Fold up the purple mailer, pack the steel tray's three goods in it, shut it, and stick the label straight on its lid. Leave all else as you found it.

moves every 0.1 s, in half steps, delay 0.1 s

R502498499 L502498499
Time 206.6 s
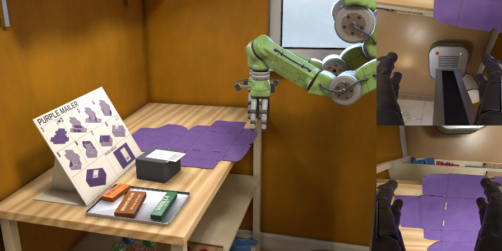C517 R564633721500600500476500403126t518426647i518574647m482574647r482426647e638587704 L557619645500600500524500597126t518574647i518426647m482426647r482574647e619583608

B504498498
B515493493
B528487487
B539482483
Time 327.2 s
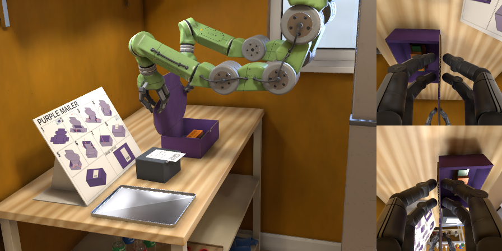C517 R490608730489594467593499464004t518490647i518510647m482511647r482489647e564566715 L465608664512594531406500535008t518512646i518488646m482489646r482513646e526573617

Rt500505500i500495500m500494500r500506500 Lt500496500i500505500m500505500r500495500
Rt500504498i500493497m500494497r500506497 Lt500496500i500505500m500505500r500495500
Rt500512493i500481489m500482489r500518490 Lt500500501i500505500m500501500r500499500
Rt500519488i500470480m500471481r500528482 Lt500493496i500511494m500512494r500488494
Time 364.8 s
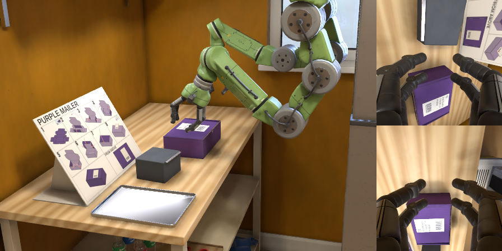C517 R526612737499600500594501466040t519472647i518528646m482528647r482472646e591575701 L489615634456588515417453530040t519528646i518472647m482472647r482528646e573605598

hold
hold
hold
hold
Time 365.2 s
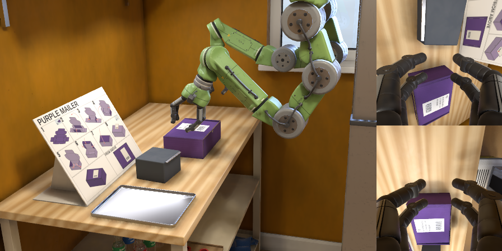C517 R526612737499600500594501466040t519472647i518528646m482528647r482472646e591575701 L489615634456588515417453530040t519528646i518472647m482472647r482528646e573605598

hold
hold
hold
hold
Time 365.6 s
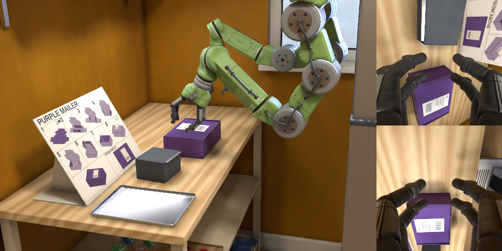C517 R526612737499600500594501466040t519472647i518528646m482528647r482472646e591575701 L489615634456588515417453530040t519528646i518472647m482472647r482528646e573605598

done
